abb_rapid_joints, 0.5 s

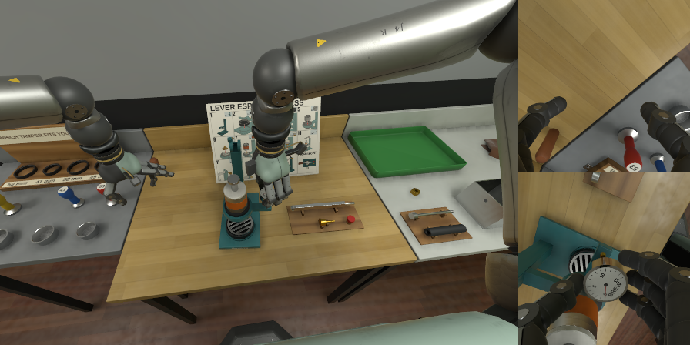R joints 122 22 -113 115 -68 23 -22, 453 -74 208, -1 0 -100, -91 -41 1, 39, tips 0 -28 145, 23 23 146, 0 29 147, -23 22 146. L joints 120 44 -130 101 -67 15 93, 548 303 147, 3 1 -100, -64 77 -1, 74, tips 0 47 145, 23 -102 129, 0 -45 146, -23 -101 131. Torso joints 777. Base. Camera 135 -9 642, 66 -8 -74, -13 -99 0
T_ROB_R: MoveAbsJ [122.0,21.9,-112.6,115.2,-68.4,22.9,-22.4], vmax, fine, tool0;
T_ROB_R: g_MoveTo 39.5;
T_ROB_R: Set_thumb [0.0,-27.7,145.3];
T_ROB_R: Set_index [23.0,22.9,146.0];
T_ROB_R: Set_middle [0.0,29.5,147.3];
T_ROB_R: Set_ring [-23.0,22.0,146.1];
T_ROB_L: MoveAbsJ [120.1,43.9,-130.2,101.3,-67.1,15.3,92.9], vmax, fine, tool0;
T_ROB_L: g_MoveTo 74.5;
T_ROB_L: Set_thumb [0.0,47.0,145.1];
T_ROB_L: Set_index [23.0,-102.4,129.3];
T_ROB_L: Set_middle [0.0,-45.2,146.4];
T_ROB_L: Set_ring [-23.0,-100.9,130.7];
Set_torso [776.8];
Set_base [0.0,0.0,0.0];

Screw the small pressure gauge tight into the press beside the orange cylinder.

T_ROB_R: MoveAbsJ [122.1,21.6,-113.8,115.3,-67.2,22.3,-22.1], vmax, fine, tool0;
T_ROB_R: g_MoveTo 24.3;
T_ROB_R: Set_thumb [0.0,-22.4,144.0];
T_ROB_R: Set_index [23.0,22.5,145.8];
T_ROB_R: Set_middle [0.0,20.6,145.3];
T_ROB_R: Set_ring [-23.0,21.7,146.1];
T_ROB_L: MoveAbsJ [120.1,43.9,-130.2,101.2,-67.2,15.4,92.9], vmax, fine, tool0;
T_ROB_L: g_MoveTo 74.8;
T_ROB_L: Set_thumb [0.0,46.8,144.8];
T_ROB_L: Set_index [23.0,-102.8,128.8];
T_ROB_L: Set_middle [0.0,-46.1,146.3];
T_ROB_L: Set_ring [-23.0,-103.2,128.5];
Set_base [0.0,0.1,0.0];
